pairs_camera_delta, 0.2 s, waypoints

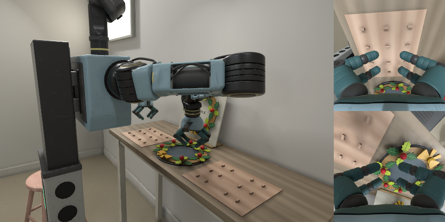R 102 143 831, 3 95 32, -93 -9 35, 30, tips 19 -23 109, 19 23 109, -19 22 109, -19 -22 109. L -124 51 1196, -2 98 22, 85 -10 51, 36, tips 19 26 110, 19 -27 111, -19 -26 111, -19 26 110. Base. Camera 397, 1 -98 -22

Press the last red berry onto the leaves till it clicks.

R: position x=+101 y=+17 z=-95 rotation rx=-6.1 ry=-0.7 rz=+2.3 grip=+1 thumb thumb_x=+0 thumb_y=+0 thumb_z=+0 index index_x=+0 index_y=+0 index_z=+0 middle middle_x=+0 middle_y=+0 middle_z=+0 ring ring_x=+0 ring_y=-1 ring_z=+0 | L: position x=+0 y=+1 z=+0 rotation rx=+0.1 ry=+0.0 rz=+0.0 thumb thumb_x=+0 thumb_y=+0 thumb_z=+0 index index_x=+0 index_y=+0 index_z=+0 middle middle_x=+0 middle_y=+0 middle_z=+0 ring ring_x=+0 ring_y=+0 ring_z=+0 | base forward=+0 left=+0 turn_left=+0.0
